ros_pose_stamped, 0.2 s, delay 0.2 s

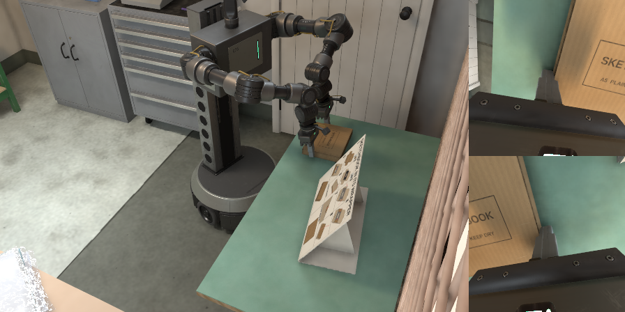R 607 -91 780, 18 1 -98, 35 -93 6, 0. L 525 126 780, 11 19 -98, 35 -93 -13, 0. Base. Camera 1519 -1311 2062, -58 50 -65, 69 72 -6
right_pose: {position: {x: 0.6067, y: -0.0914, z: 0.7803}, orientation: {x: 0.979, y: 0.182, z: 0.091, w: 0.014}}
right_gripper: {position: 0.0000}
left_pose: {position: {x: 0.5248, y: 0.1258, z: 0.7797}, orientation: {x: -0.979, y: -0.175, z: -0.072, w: 0.082}}
left_gripper: {position: 0.0000}
base: {forward: 0.0000, left: 0.0000, turn_left: 0.000}

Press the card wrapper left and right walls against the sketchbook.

right_pose: {position: {x: 0.6087, y: -0.0953, z: 0.7801}, orientation: {x: 0.979, y: 0.184, z: 0.091, w: 0.009}}
left_pose: {position: {x: 0.5225, y: 0.1311, z: 0.7796}, orientation: {x: -0.979, y: -0.175, z: -0.074, w: 0.076}}
